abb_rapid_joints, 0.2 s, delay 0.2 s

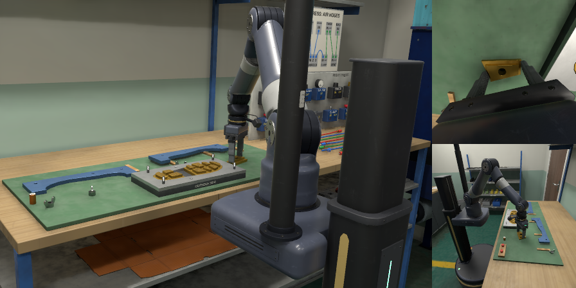R joints 27 50 79 0 51 125, 510 -226 36, 0 0 -100, -48 88 0, 74. Torso joints 522. Base. Camera -616 796 457, 75 -62 -24, -63 -78 4
MoveAbsJ [26.7,50.1,78.8,-0.1,51.2,124.9], vmax, fine, tool0;
g_MoveTo 73.5;
Set_torso [522.0];
Set_base [0.0,0.0,0.0];

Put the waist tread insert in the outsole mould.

MoveAbsJ [26.6,50.2,78.7,-0.1,51.1,124.9], vmax, fine, tool0;
g_MoveTo 54.5;
